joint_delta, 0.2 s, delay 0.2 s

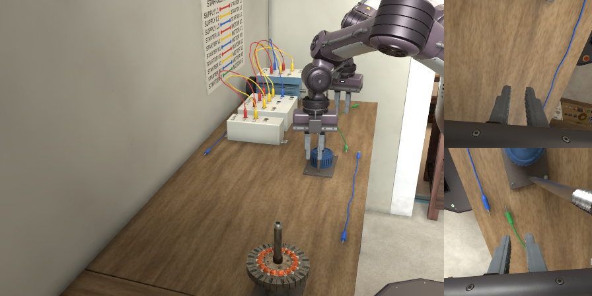R joints 127 35 -120 121 -74 21 -92, 405 -153 153, 0 -8 -100, 99 -13 1, 19. L joints 131 39 -129 115 -69 23 -101, 439 195 149, -1 4 -100, -99 -16 1, 19. Torso joints 691. Base. Camera 287 1236 667, 33 -84 -43, -94 -35 -5

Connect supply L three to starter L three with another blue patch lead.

R515231459488518555623500 L521487415620412402507500 B500500500
